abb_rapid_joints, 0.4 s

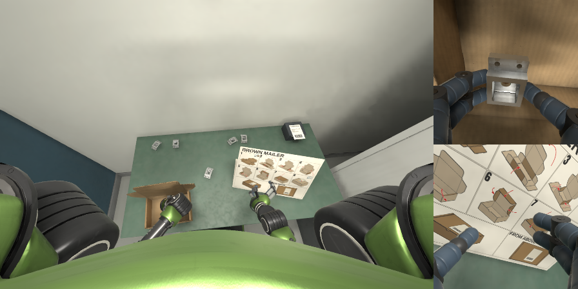R joints -17 -53 124 5 -34 72, 282 -237 179, 76 -38 -53, 2 -80 60, 62, tips 0 -40 145, 12 39 146, -12 39 147. L joints -35 -37 111 -36 -95 -37, 222 229 69, 24 4 -97, -16 99 0, 33, tips 0 25 144, 12 -25 147, -12 -25 146. Torso joints 819. Base. Head 0 62. Camera 93 0 986, 47 0 -88, 0 -100 0
T_ROB_R: MoveAbsJ [-17.2,-52.9,124.4,5.0,-34.1,71.5], vmax, fine, tool0;
T_ROB_R: g_MoveTo 61.5;
T_ROB_R: Set_thumb [0.0,-39.9,145.3];
T_ROB_R: Set_index [11.5,38.7,146.4];
T_ROB_R: Set_middle [-11.5,38.7,146.6];
T_ROB_L: MoveAbsJ [-34.5,-36.9,110.5,-36.3,-95.0,-37.3], vmax, fine, tool0;
T_ROB_L: g_MoveTo 33.4;
T_ROB_L: Set_thumb [0.0,25.3,144.3];
T_ROB_L: Set_index [11.5,-25.1,146.7];
T_ROB_L: Set_middle [-11.5,-25.3,146.4];
Set_torso [818.7];
Set_base [0.0,0.0,0.0];
Set_head [0.0,62.0];

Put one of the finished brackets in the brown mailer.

T_ROB_R: g_MoveTo 61.8;
T_ROB_R: Set_thumb [0.0,-40.3,145.3];
T_ROB_R: Set_index [11.5,38.6,146.3];
T_ROB_R: Set_middle [-11.5,38.8,146.6];
T_ROB_L: MoveAbsJ [-32.3,-33.4,101.0,-37.0,-88.9,-35.5], vmax, fine, tool0;
T_ROB_L: g_MoveTo 18.7;
T_ROB_L: Set_thumb [0.0,-0.2,134.3];
T_ROB_L: Set_index [11.5,-1.6,137.7];
T_ROB_L: Set_middle [-11.5,-2.8,138.4];
